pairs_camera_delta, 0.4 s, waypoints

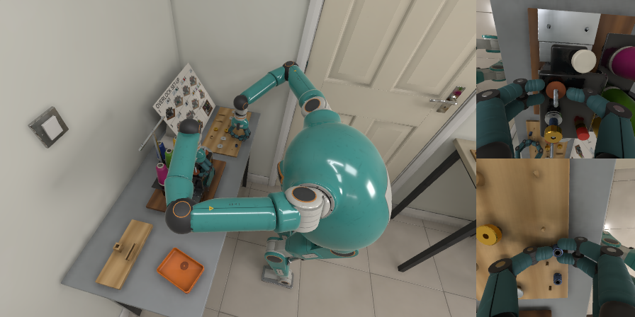R 5 -109 1304, -4 66 75, 97 20 -13, 4, tips 0 -12 129, 12 11 131, -12 9 131. L -170 57 970, -4 66 75, -97 -20 12, 30, tips 0 24 130, 12 -23 131, -12 -23 131. Base. Camera 918, 4 -66 -75

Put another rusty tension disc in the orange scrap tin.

R: position x=+0 y=+1 z=+1 rotation rx=+0.3 ry=-0.3 rz=-0.1 grip=-4 thumb thumb_x=+0 thumb_y=+3 thumb_z=-1 index index_x=+0 index_y=-3 index_z=-2 middle middle_x=+0 middle_y=-3 middle_z=-2 | L: position x=+0 y=+1 z=+1 grip=-3 thumb thumb_x=+0 thumb_y=-3 thumb_z=+0 index index_x=+0 index_y=+2 index_z=+0 middle middle_x=+0 middle_y=+2 middle_z=+0
